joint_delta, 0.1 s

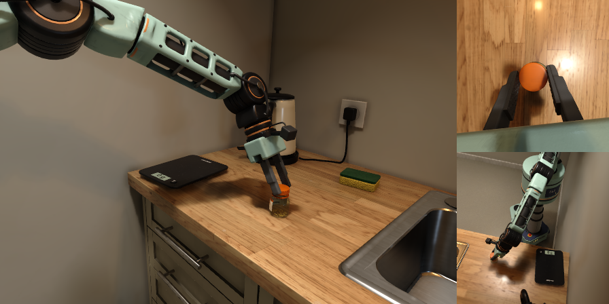R joints 43 78 -21 41 -9 55 -98, 449 -675 57, -27 -41 -87, -83 55 0, 36. Torso joints 284. Camera -154 -587 338, 95 6 -31, 7 -100 3

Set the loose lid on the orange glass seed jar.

R491466500557505467474491
